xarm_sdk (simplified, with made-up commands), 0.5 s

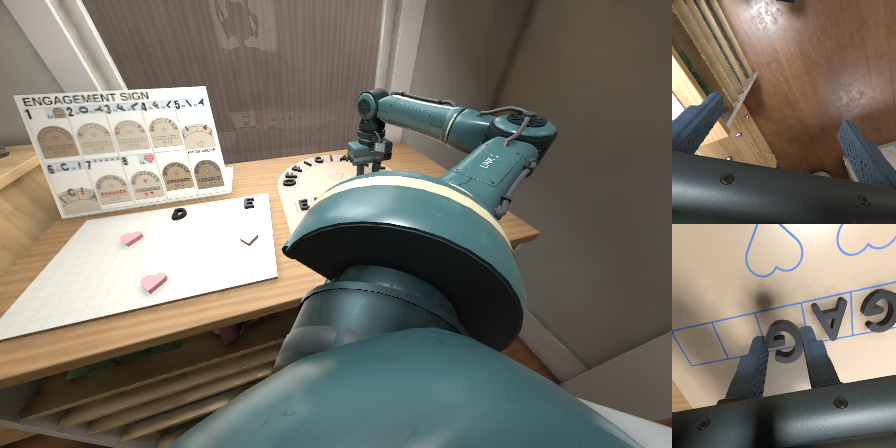R 151 -662 862, -2 0 -100, 79 61 -1, 32. L 378 175 1136, 0 0 -100, 0 100 0, 110. Base. Head -72 40. Camera 56 -81 1195, 24 -73 -64, -95 -31 0
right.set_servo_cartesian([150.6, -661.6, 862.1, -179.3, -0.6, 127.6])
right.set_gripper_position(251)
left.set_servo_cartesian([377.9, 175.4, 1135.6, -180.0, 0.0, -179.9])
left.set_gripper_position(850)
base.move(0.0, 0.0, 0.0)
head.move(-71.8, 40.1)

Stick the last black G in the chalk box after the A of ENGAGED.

right.set_servo_cartesian([149.5, -661.9, 839.1, -179.4, -1.0, 127.1])
right.set_gripper_position(1)
base.move(-0.1, -0.2, 0.0)
